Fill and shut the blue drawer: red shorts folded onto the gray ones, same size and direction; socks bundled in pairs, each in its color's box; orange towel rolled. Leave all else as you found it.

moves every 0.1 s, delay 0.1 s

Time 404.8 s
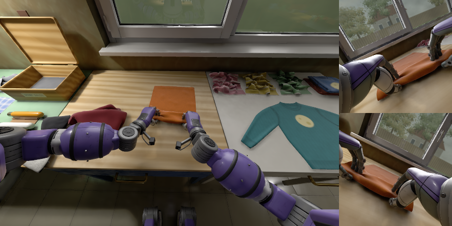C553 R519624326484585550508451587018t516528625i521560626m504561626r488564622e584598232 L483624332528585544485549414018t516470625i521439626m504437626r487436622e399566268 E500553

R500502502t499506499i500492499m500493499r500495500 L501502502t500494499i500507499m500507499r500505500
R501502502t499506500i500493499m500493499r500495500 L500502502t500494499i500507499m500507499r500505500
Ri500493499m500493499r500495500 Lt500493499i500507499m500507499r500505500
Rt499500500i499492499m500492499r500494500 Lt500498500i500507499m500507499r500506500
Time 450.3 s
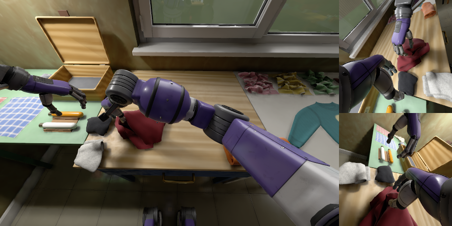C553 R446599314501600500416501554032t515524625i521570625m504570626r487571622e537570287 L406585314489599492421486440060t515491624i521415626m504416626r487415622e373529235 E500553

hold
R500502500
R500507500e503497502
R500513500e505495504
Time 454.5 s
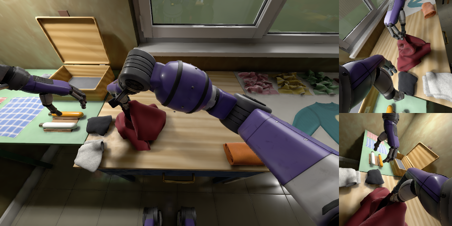C553 R456583318491599507421489560001t514536626i519552626m504551627r487547621e550563291 L406585314489599492421486440060t515491624i521415626m504416626r487415622e373529235 E500553

R524470510503505503500
R525471511502505503500
R526472512502504502500
R528472512503504502500
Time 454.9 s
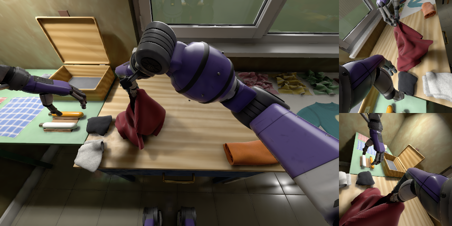C553 R466570323488599511426484565001t514536626i519552626m504551627r487547621e557559292 L406585314489599492421486440060t515491624i521415626m504416626r487415622e373529235 E500553

R529473512502504503500
R530474512502504503500
R530475513502505502500
R529476512502505502500
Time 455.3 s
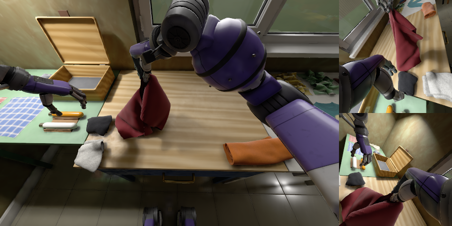C553 R479558328484598515431478568001t514536626i519552626m504551627r487547621e567555292 L406585314489599492421486440060t515491624i521415626m504416626r487415622e373529235 E500553

R530476512503505502500e521488497
R530477511503505502500e521489496
R531477512503505502500e521491494
R531478512503505502500e520492493
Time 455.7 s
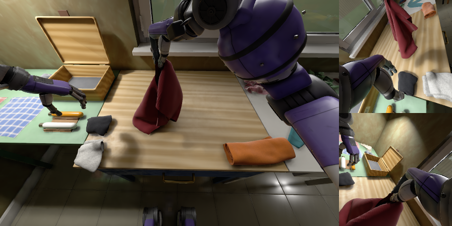C553 R492547333482596520437473573001t514536626i519552626m504551627r487547621e576550290 L406585314489599492421486440060t515491624i521415626m504416626r487415622e373529235 E500553

R531480512503506502500e519493493
R533481512503506502500e520494492
R533482511503506502500e519494491
R533482511503506502500e519494490
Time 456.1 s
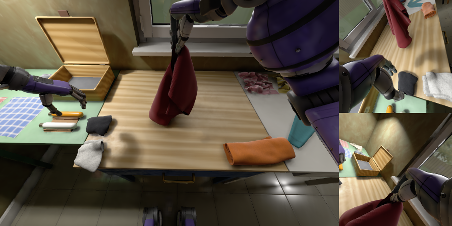C553 R506539339481595526444468576001t513536626i519552626m504551627r487547621e584547287 L406585314489599492421486440060t515491624i521415626m504416626r487415622e373529235 E500553

R527486510503504502500
R520490508502503502500
R510495503
hold
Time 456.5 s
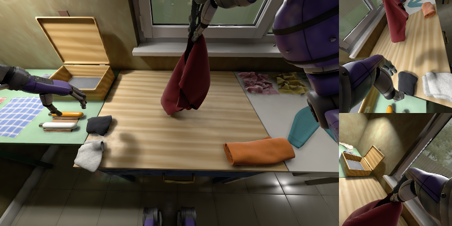C553 R518533343480593531450463578001t513536626i519552626m504551627r487547621e591546283 L406585314489599492421486440060t515491624i521415626m504416626r487415622e373529235 E500553

hold
hold
hold
hold
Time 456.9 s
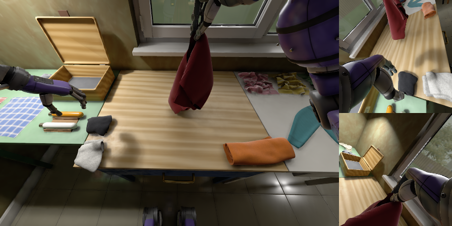C553 R518532343480593531450463578001t513536626i519552626m504551627r487547621e591545283 L406585314489599492421486440060t515491624i521415626m504416626r487415622e373529235 E500553

R500499500
hold
hold
hold
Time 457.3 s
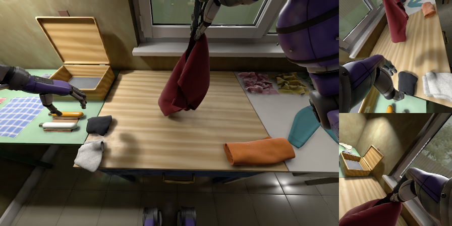C553 R518532343480593531450463578001t513536626i519552626m504551627r487547621e591545283 L406585314489599492421486440060t515491624i521415626m504416626r487415622e373529235 E500553

hold
hold
hold
hold
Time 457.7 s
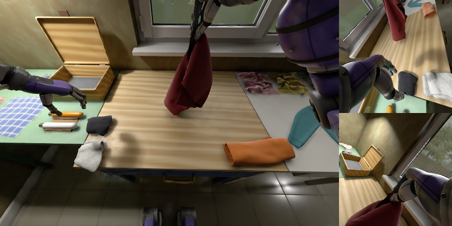C553 R518532343480593531450463578001t513536626i519552626m504551627r487547621e591545283 L406585314489599492421486440060t515491624i521415626m504416626r487415622e373529235 E500553

hold
hold
hold
hold
